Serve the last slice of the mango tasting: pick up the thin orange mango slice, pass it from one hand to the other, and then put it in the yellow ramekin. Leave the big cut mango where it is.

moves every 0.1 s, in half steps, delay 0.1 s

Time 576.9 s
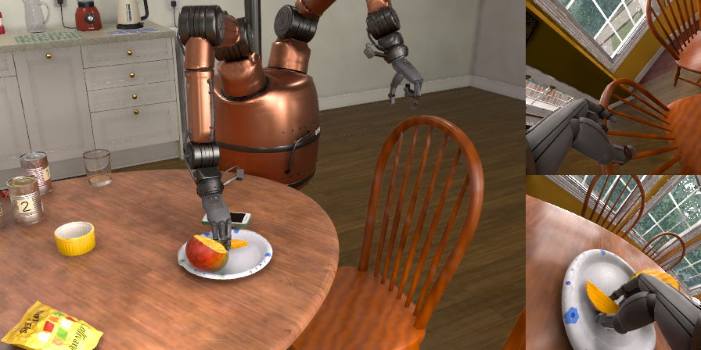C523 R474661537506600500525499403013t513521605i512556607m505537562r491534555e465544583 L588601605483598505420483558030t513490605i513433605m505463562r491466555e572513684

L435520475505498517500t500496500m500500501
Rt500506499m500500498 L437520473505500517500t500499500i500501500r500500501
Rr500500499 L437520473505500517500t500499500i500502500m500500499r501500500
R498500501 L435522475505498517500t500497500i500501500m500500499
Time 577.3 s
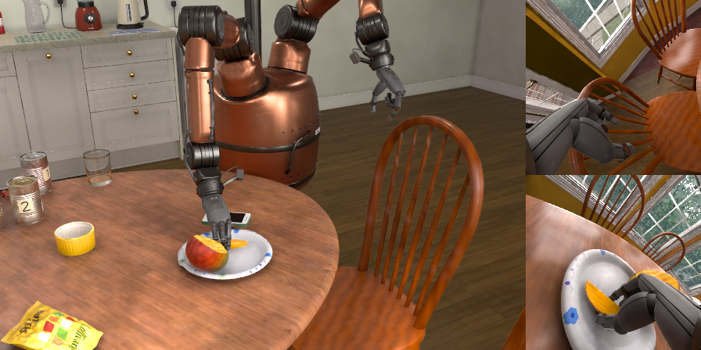C523 R474661537506600500525499403013t513521605i513556606m505537561r492534554e465544583 L574605600471595509422471556024t513487605i513437605m505463563r491466555e571519678

R498496501 L435522475505498517500t500498500i500502500r500500499e485526468
R500490503 L435522475506500516500t500499500i499500500m500500501r499500500
R501480504 L435520475506500516500t500499500i500499500
R502468506497500497500 L436520476505500517500i500499500r500500501
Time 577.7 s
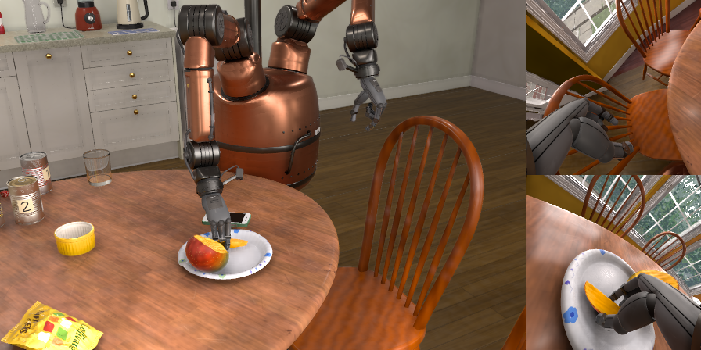C523 R474660538506600501525499403013t512520605i513555606m505537560r492534554e465542584 L559610594459590513426459554022t513485605i513438605m505464562r491466555e568525671

R505460512493500492500 L438522475503498516500
R509456522489498488500 L436524476503498516500
R512454532487496482500 L434524476505498517500
R520454547483494478500 L435522477505500517500
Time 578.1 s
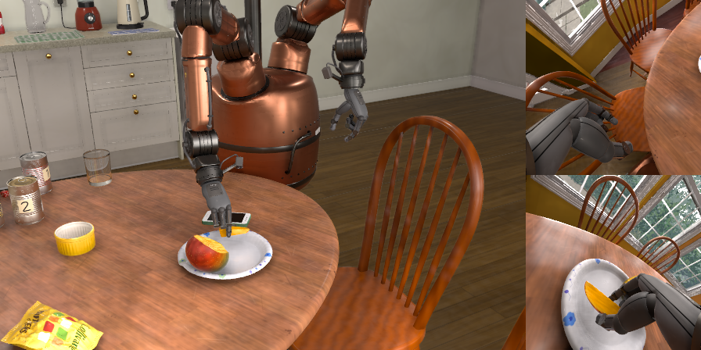C523 R476652541513599495525492404013t512520605i513555606m505537560r492534554e461535587 L545614589448584515431449551021t513484605i513437605m505463563r492466556e565533665

R526456560480494475500 L435522477505500517500
R529462570479494473500 L436524479505498517500
R532468573478494472500 L436526479505498517500
R535474576478494472500 L436526479505500517500e466540474
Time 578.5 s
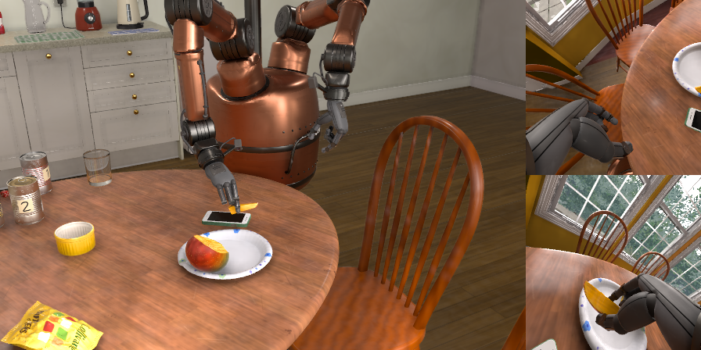C523 R482643554531593482526473407013t512520605i513555606m505537560r492534554e455533589 L531619584438576518438438549021t513484605i513437605m505463563r492466556e560542659

R535480579478496472500 L438528480505500514500e463540476
R533484577478496474500 L444524485503498513500
R532488573478494474500 L451522490503498513500
R530492564482494476500 L459518493502500511500
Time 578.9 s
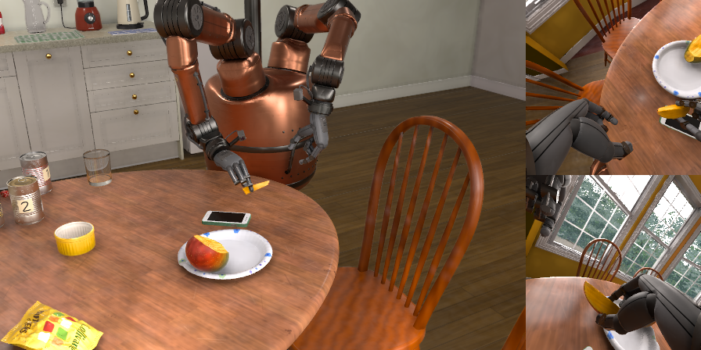C523 R490639570548582468523453415013t512520605i513555606m505537560r492534554e449544587 L518625581430568520445430546021t513484605i513437605m505463563r492466556e553551655

R524496551486496481500 L469518495502500509500e491534492
R516496536488498486500 L479512497502498506500e496526495
R511498525492498491500 L487510501501498504500
hold
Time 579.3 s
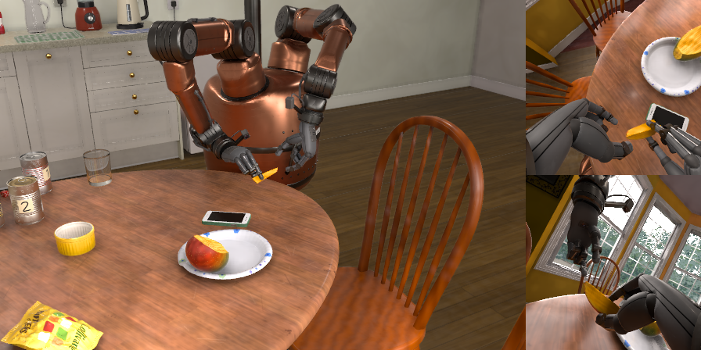C523 R495637579559571462519442421013t512520605i513555606m505537560r492534554e446555586 L511628580426564521449426544021t513484605i513437605m505463563r492466556e552556653

hold
hold
hold
R501498502 L491510505497502500500t500499500i500501500
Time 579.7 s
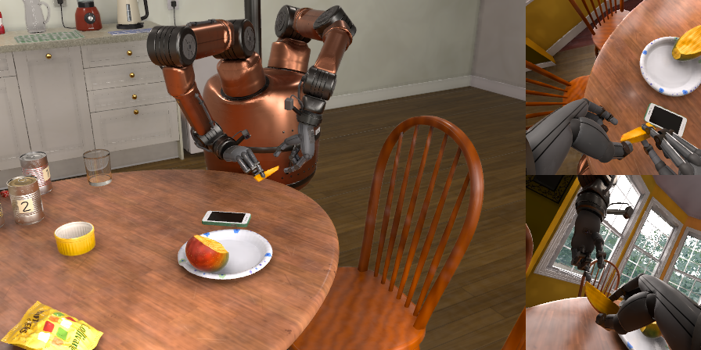C523 R496638580560570462518441421013t512520605i513555606m505537560r492534554e446555586 L511628580425563521450426544021t513484605i513437605m505463563r492466556e552556653

L484520509t500498500i500502500m500500499r500500499
L480524510497500500500t500496500i500503500m499500500r500500499
L478522509494500500500t500498500i500502500m500500499
L480520507494502500500m500500501r500500501
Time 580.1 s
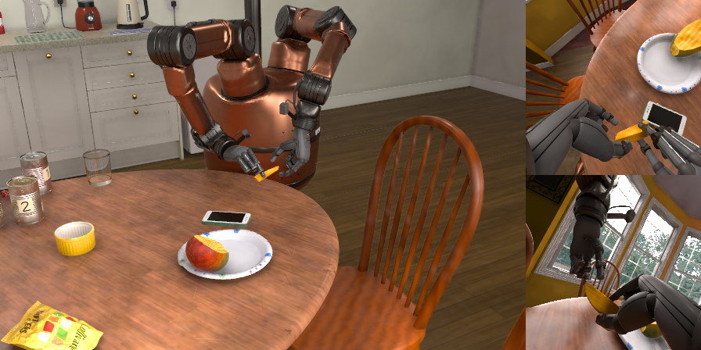C523 R496637580560570462518441421013t512520605i513555606m505537560r492534554e446555586 L507633582426564520450427547017t513481605i513440605m505464562r492466555e552556653

L484516506t500498500i500502500m500500499r500500499
L487512503497500500500t500499500i500501500m500500501r500500501
L490508504
Lt499500500r500500501
